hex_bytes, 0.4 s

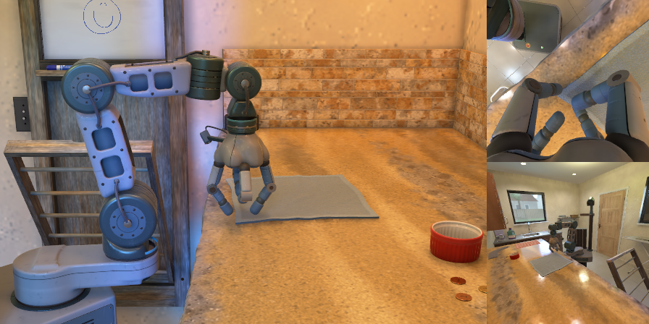R -4 424 1169, 0 100 0, 99 0 12, 34, tips 0 -26 157, 20 0 125, 0 26 158, -20 0 125. Camera 1526, 0 27 96, 100 0 0

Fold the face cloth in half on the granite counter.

7FF803881800800800CA2800800800800800800800800800800800800
